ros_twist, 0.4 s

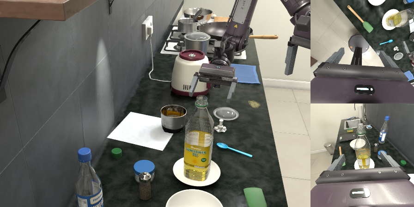R 407 -342 1146, 77 53 -34, 57 -82 0, 110. L 372 -49 1305, 0 0 -100, 0 -100 0, 110. Camera 1090 353 1635, -50 -73 -48, -83 56 0

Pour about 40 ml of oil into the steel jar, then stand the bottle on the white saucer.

right_twist: {linear: {x: -0.012, y: -0.008, z: 0.026}, angular: {x: 0.00, y: 0.00, z: 0.00}}
right_gripper: {position: 0.110}
left_twist: {linear: {x: 0.000, y: 0.000, z: 0.000}, angular: {x: 0.00, y: 0.00, z: 0.00}}
left_gripper: {position: 0.110}
